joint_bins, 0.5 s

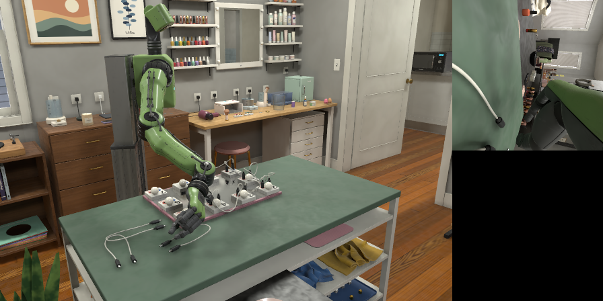R joints -10 64 51 -65 41, 169 -826 895, -74 -42 -53, 46 -89 6, 12, tips 15 27 125, 15 66 125, 6 43 74, -10 40 66. Torso joints 739. Base. Camera 260 -1743 1415, 6 95 -29, 100 -7 -2

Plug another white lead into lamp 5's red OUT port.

134 116 108 164 133 33 128 128 128 128 128 128 128 128 128 128 128 128 128 128 128 128
